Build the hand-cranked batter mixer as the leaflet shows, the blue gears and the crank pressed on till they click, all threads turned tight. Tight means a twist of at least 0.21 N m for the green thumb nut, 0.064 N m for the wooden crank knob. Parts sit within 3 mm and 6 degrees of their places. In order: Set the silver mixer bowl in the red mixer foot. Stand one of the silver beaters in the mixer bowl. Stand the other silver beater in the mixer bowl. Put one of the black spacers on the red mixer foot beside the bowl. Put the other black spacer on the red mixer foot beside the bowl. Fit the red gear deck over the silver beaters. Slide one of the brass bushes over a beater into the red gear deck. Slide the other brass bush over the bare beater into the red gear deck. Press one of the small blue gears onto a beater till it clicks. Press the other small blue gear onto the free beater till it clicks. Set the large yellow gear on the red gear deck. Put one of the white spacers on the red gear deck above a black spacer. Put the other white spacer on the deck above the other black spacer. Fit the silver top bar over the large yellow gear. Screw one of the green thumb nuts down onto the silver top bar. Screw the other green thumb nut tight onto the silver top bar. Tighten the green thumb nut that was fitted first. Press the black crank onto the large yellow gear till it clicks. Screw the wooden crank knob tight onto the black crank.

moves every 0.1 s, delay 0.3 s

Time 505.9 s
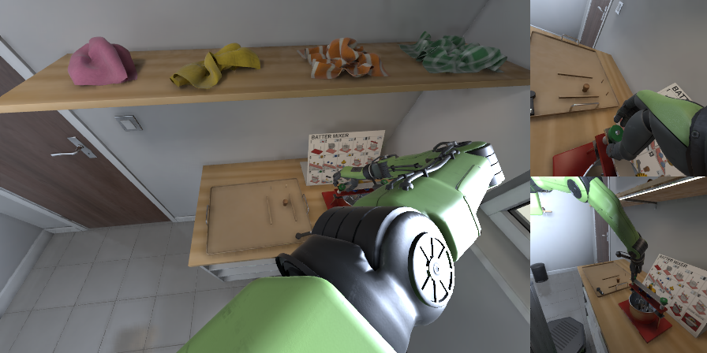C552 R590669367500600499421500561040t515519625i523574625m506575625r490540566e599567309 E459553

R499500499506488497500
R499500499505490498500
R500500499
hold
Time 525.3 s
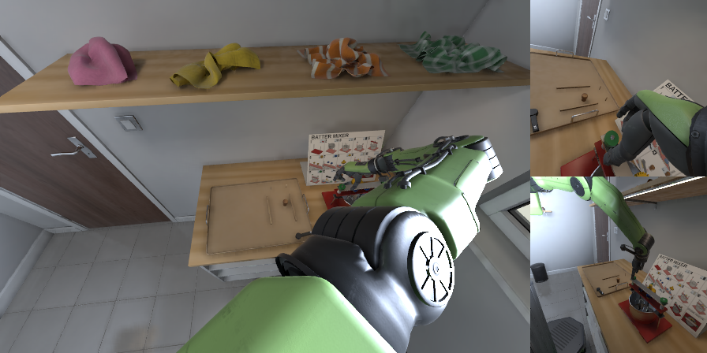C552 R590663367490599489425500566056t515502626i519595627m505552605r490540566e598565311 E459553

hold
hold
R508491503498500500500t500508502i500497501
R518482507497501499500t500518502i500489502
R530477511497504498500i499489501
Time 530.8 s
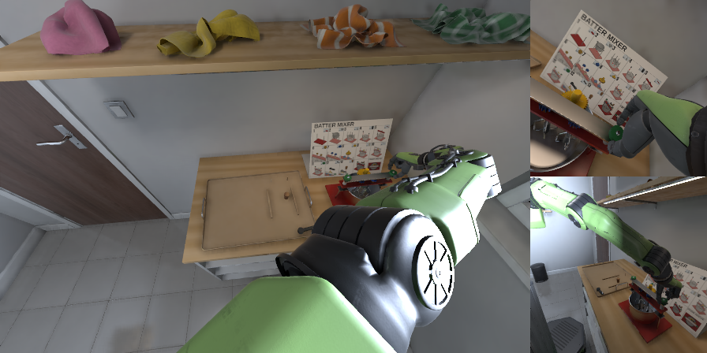C552 R642651374500600500491500600018t515524624i515572625m506543574r490540566e600571306 E459553

Ri500496500
Ri500496500
Rt500501500i499500500
Rt500508499i501495499m500500499r500500499
Rt501514497i502489497m500500497r500500497
Rt501517495i502485495
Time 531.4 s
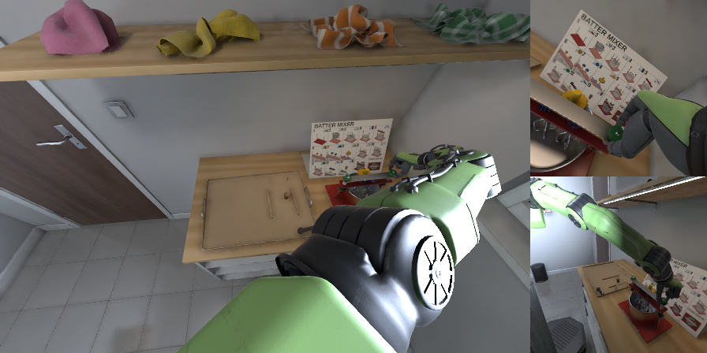C552 R642651374500600500491500600016t515523624i515567625m506543574r490540566e600571306 E459553

Rt501515496i502485495m500500497r500500497
Rt500516496i502484495m500500497r500500497
Rm500500497
Rm500500497r500500497
Rm500500497r500501497
hold
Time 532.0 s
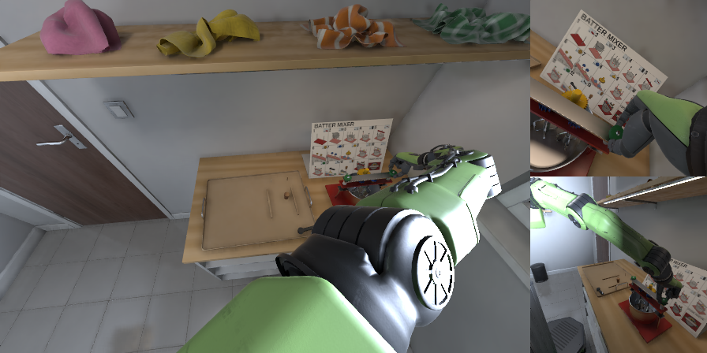C552 R642651374500600500491500600013t516526624i515565625m506544570r490540562e600571306 E459553

Rm500500497r500501497
hold
Rm500500497r500501498
hold
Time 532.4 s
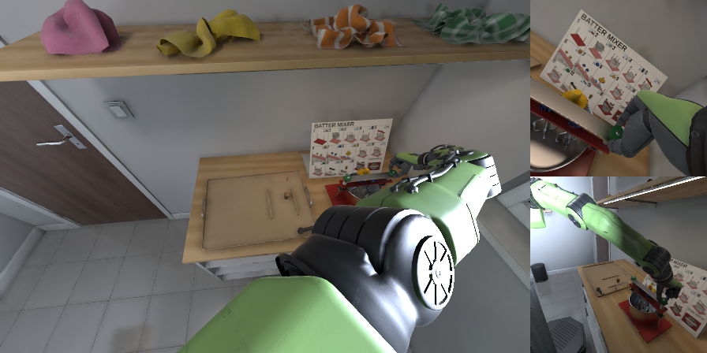C552 R642651374500600500491500600013t516526624i515565625m506544567r490541559e600571306 E459553

hold
Rm500501499r500501499
hold
hold
hold
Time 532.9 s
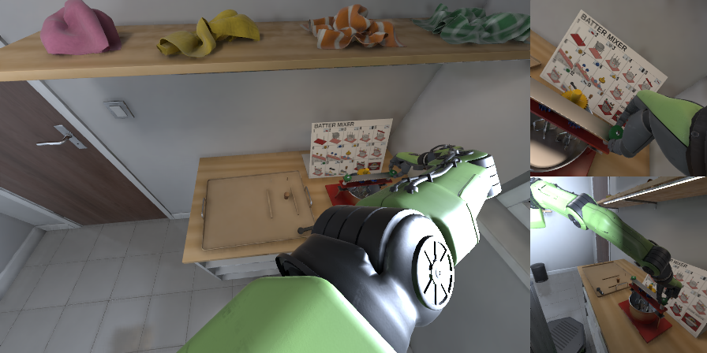C552 R642651374500600500491500600013t516526624i515565625m506544563r490543556e600571306 E459553

Rt500509498i501491498m500500501r500500501
Rt500496500i500504500m500500502r500499502
Rt498495500i502505500m500499503r500499503
Rt492497500i507503500m500499503
Rt486502500i513498500m500500503r500500502
Rt484507500i515493500
Rt489509500i510492500r500500502
Rt499511500i501490499m500500501
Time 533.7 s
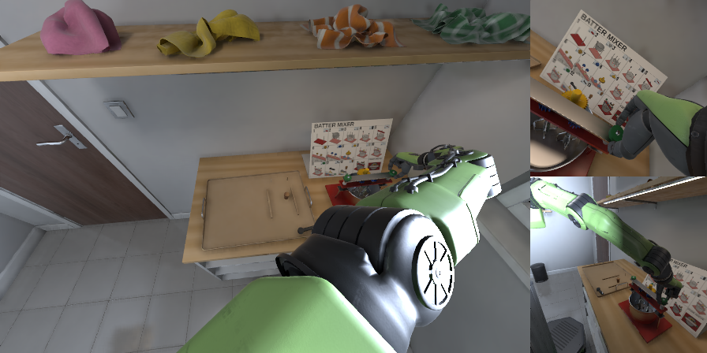C552 R642651374500600500491500600019t513522624i518569625m506544566r490542558e600571306 E459553

Rt509515499i494486496m500500501
Rt513516497i491483494
Rt516511499i493488496m500500501
Rt515511498i493488495
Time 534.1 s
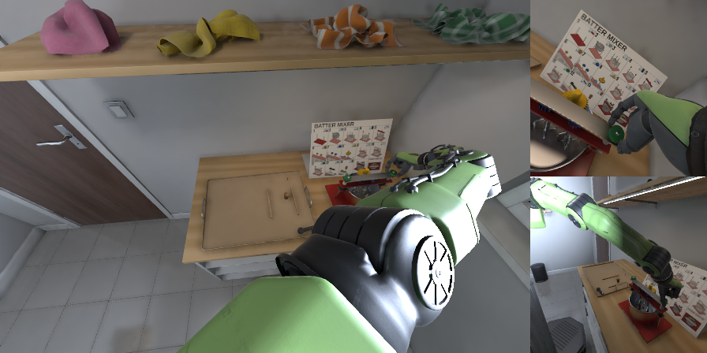C552 R642651374500600500491500600007t498531624i532561625m506544568r490542560e600571306 E459553

Rt515511498i493488495r500499501
Rt515513497i492487494
Rt515514496i492487494
Rt516515495i493487494m500500501
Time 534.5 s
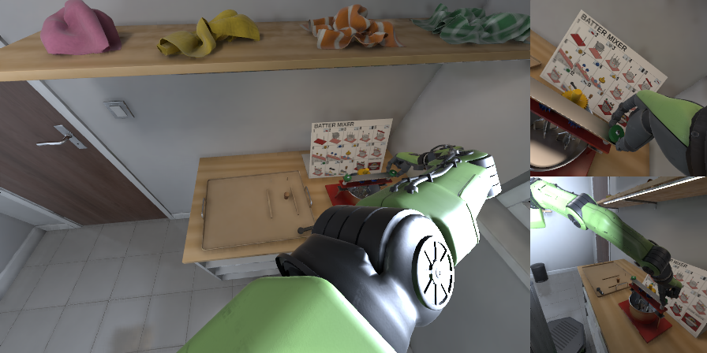C552 R642651374500600500491500600005t502531625i529559625m506544569r490542560e600571306 E459553

Rt517516495i494486494
Ri495485494
hold
Rt507499500i497502500
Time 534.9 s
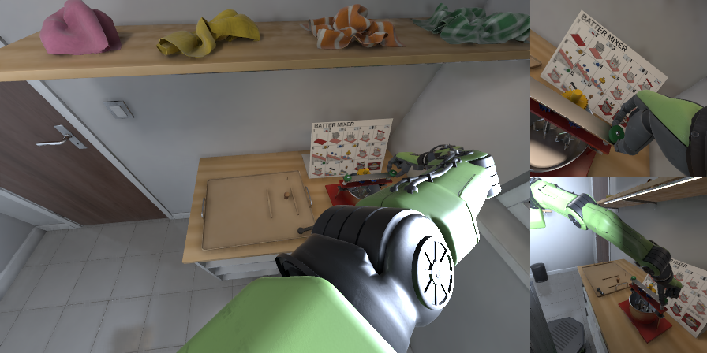C552 R642651374500600500490500600009t505528624i523562625m506544569r490541561e600571306 E459553

Rt506496500i499505500
Rt504496500i500505500
Rt497498500i504503500
Rt489501500i511499500
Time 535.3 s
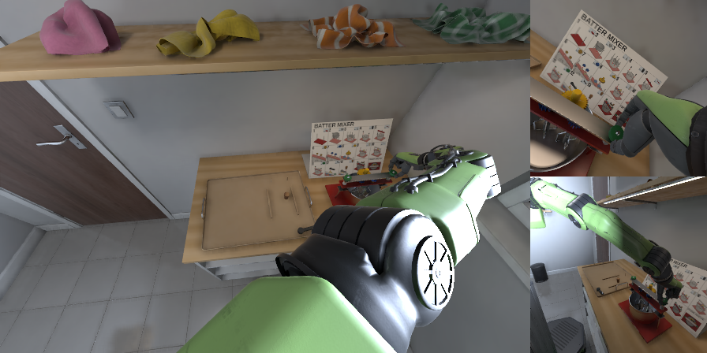C552 R642651374500600500490500600014t511526625i516565625m506544570r490541561e600571306 E459553

Rt484506500i515494500
Rt486508500i513492500
Rt495510499i505491499
Rt505513499i496488497
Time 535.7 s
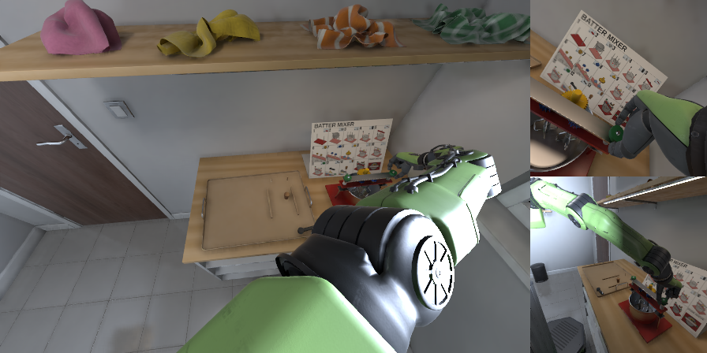C552 R642651374500600500491500600019t511522625i520569625m506544570r490541561e600571306 E459553

Rt512516498i491484495
Rt515511499
Ri493488496
Rt514511498i493488495
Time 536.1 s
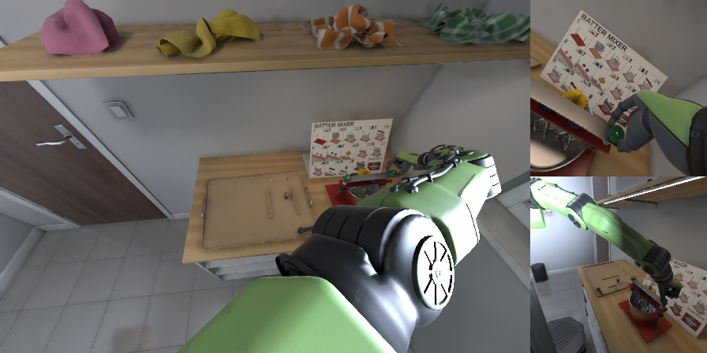C552 R642651374500600500491500600004t499532624i531559624m506544570r490541561e600571306 E459553

Rt514512497i492488494
Rt515513496
Rt516514495i493487494
Rt516515495
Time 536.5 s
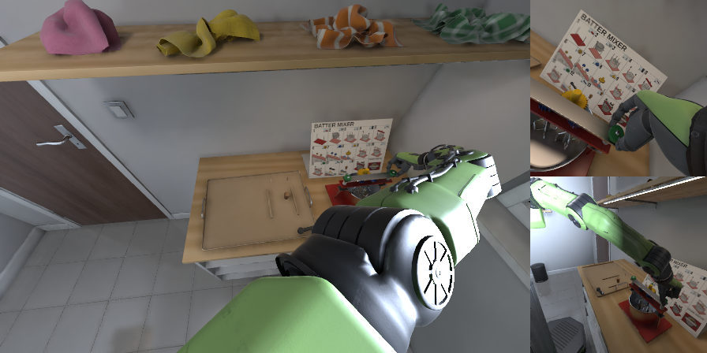C552 R642651374500600500491500600005t502531625i528559625m506544570r490541561e600571306 E459553

Rt516517495i495486494
hold
Rt508500500i495502500
Rt506497500i497504500
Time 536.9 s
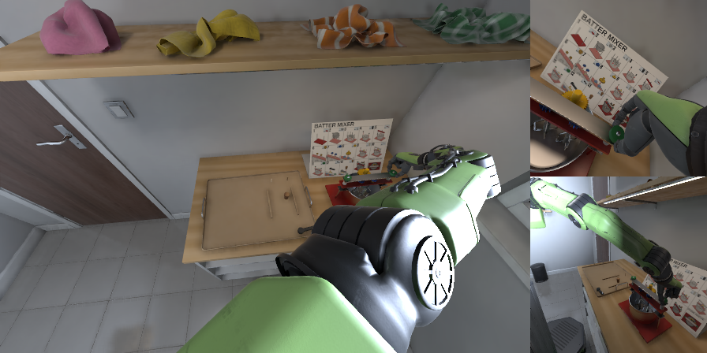C552 R642651374500600500490500600010t506528624i521562625m506544570r490541561e600571306 E459553

Rt505495500i499506500
Rt499496500i502504500
Rt492499500i509501500
Rt486504500i514496500
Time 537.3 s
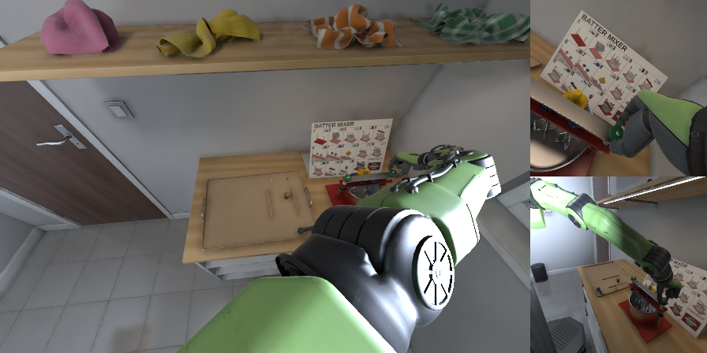C552 R642651374500600500490500600015t514525624i515566625m506544570r490541561e600571306 E459553

Rt485508500i515493500
Rt490509500i508492500
Rt501512499i499489498
Rt510516498i492485496
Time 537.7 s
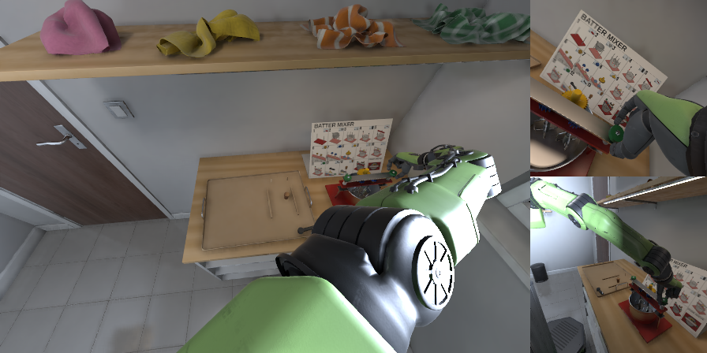C552 R642651374500600500491500600018t508523625i524568625m506544570r490541561e600571306 E459553

Rt513516497i491484494
Rt514510499i493488496
Rt514510498
Rt514510498i493488495
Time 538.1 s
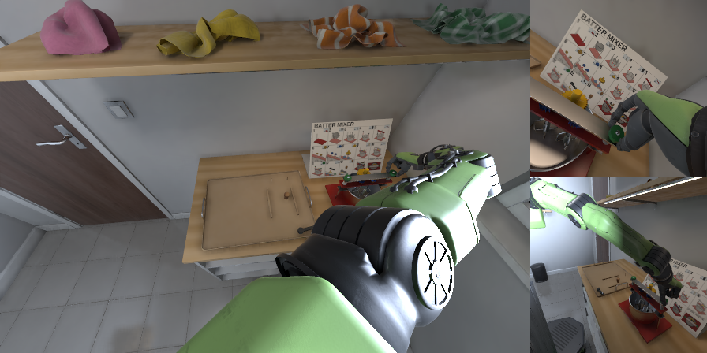C552 R642651374500600500491500600003t500533624i530558624m506544570r490541561e600571306 E459553

Rt515512497i493488494
Rt516513496i493488494
Rt516514495i493488494
Rt516515495
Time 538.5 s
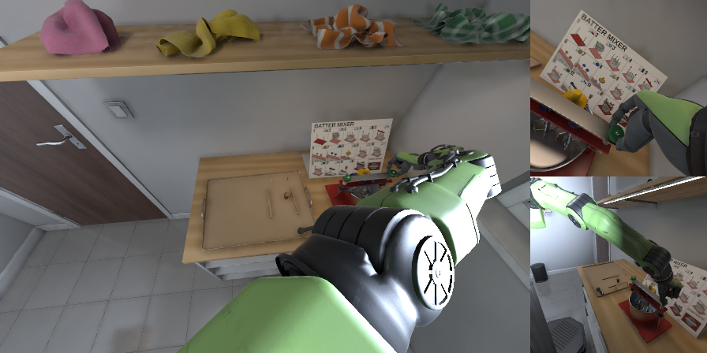C552 R642651374500600500490500600004t502532624i528559625m506544570r490541561e600571306 E459553

Rt516517495i496486495
Ri498485495
Rt507498500i497504500
Rt505495500i498506500
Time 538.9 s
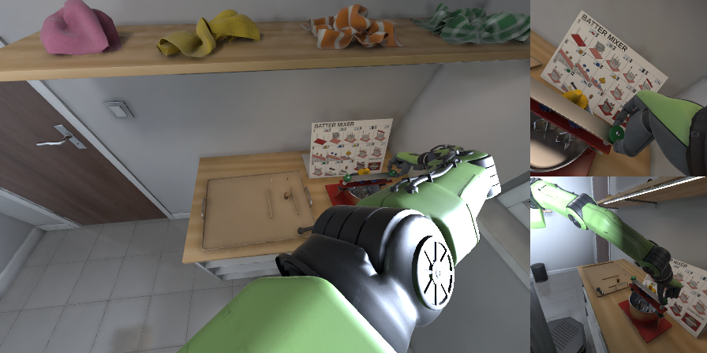C552 R642651374500600500490500600010t507528624i520562625m506544570r490541561e600571306 E459553

Rt503495500i500506500
R500500500t495497500i505503500
Rt488502500i512498500
Rt484506500i515494500
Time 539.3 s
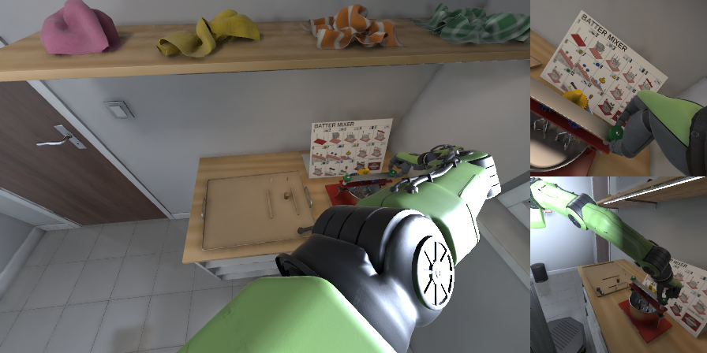C552 R642651374500600500490500600015t514525624i516566625m506544570r490541561e600571306 E459553

Rt488509500i512492500
Rt497510500i503490499
Rt507514499i495486497
Rt513516498i491484495
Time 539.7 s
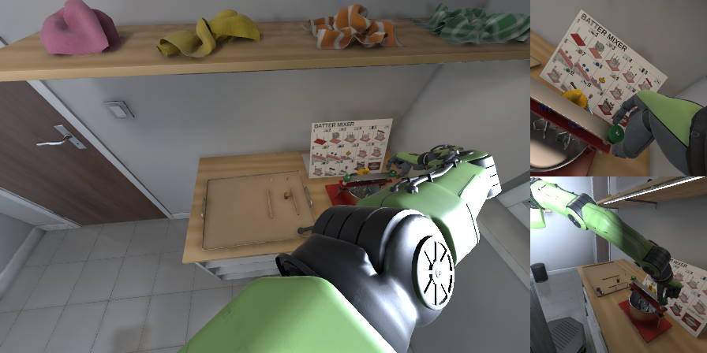C552 R642651374500600500491500600016t504524624i527567625m506544570r490541561e600571306 E459553

Rt515511499i493488496
hold
Rt514510498i493489495
Rt514511497i492488494
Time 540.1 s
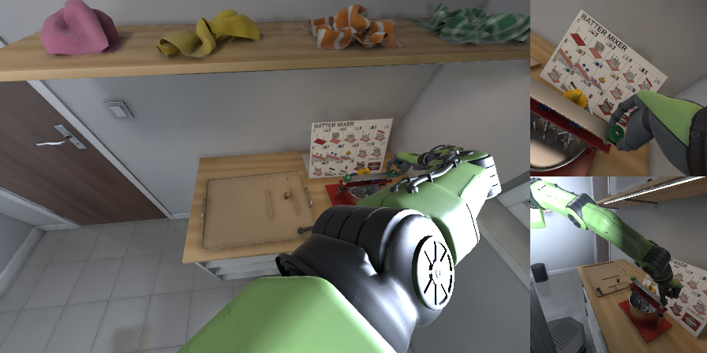C552 R642651374500600500491500600002t501533624i530557624m506544570r490541561e600571306 E459553

Rt515512496i492488494
Rt516513495i493488494
Rt516515495i494487494
Rt516516495i495486494
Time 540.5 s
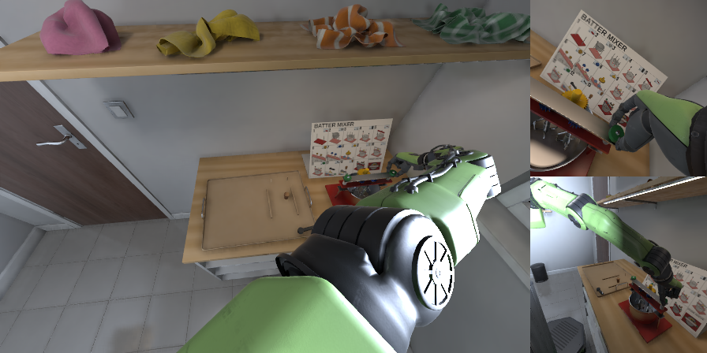C552 R642651374500600500490500600005t503531624i527559625m506544570r490541561e600571306 E459553

Ri496485495
Rt508499500i496503500
Rt506496500i498505500
Rt505495500i499506500
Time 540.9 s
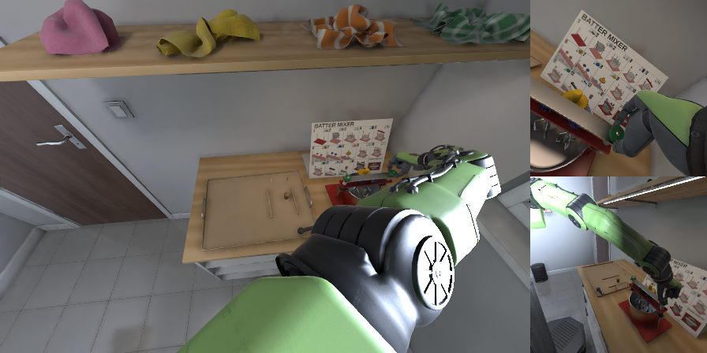C552 R642651374500600500490500600011t508528624i520562625m506544570r490541561e600571306 E459553

Rt498497500i503504500
Rt490500500i509500500
Rt484505500i514496500
Rt485508500i514493500
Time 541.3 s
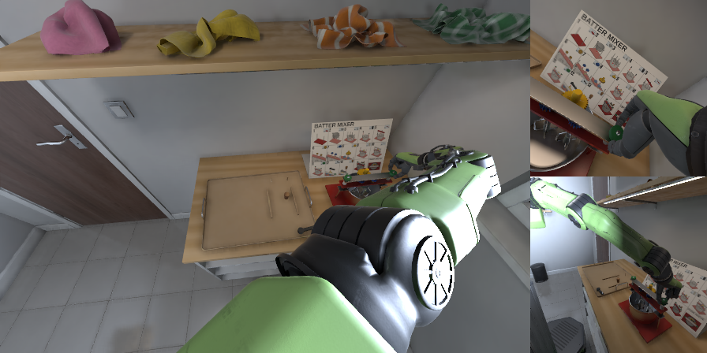C552 R642651374500600500491500600017t515524624i516568625m506544570r490541561e600571306 E459553

Rt493509500i507492500
Rt504512499i498488498
Rt512516498i492484495
Rt513516497i492484494
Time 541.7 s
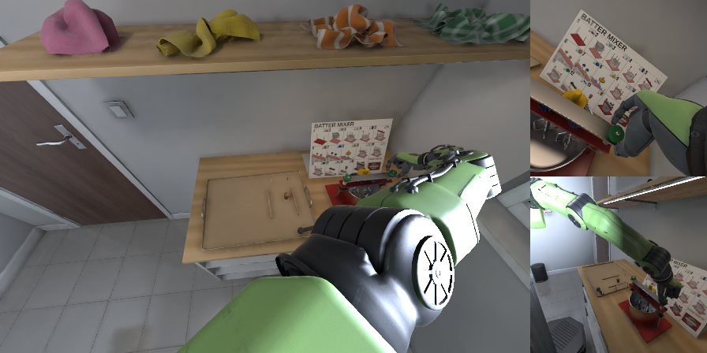C552 R642651374500600500491500600014t500526625i530566625m506544570r490541561e600571306 E459553

Rt514510499i493489496
hold
Rt515510498i492488495
Rt515512496i492488494
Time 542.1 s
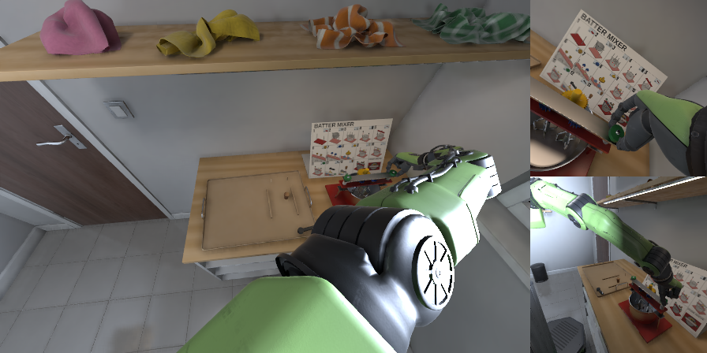C552 R642651374500600500491500600002t501534624i530558624m506544570r490541561e600571306 E459553

Rt516513496
Rt516514495i493487494
Rt516516495
Rt515517495i496486495
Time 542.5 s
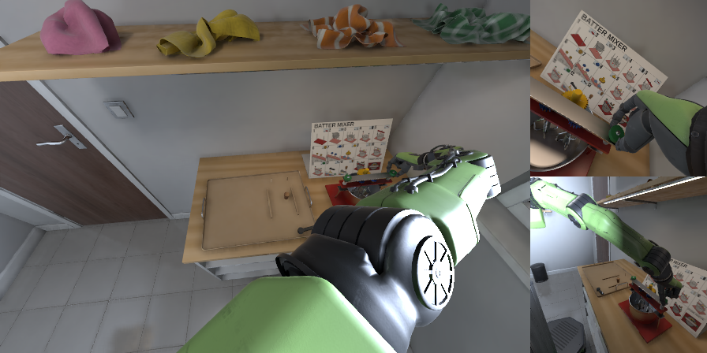C552 R642651374500600500490500600006t503531624i526560625m506544570r490541561e600571306 E459553

hold
Rt507497500i497504500
Rt506495500i499507500
Rt504495500i501506500
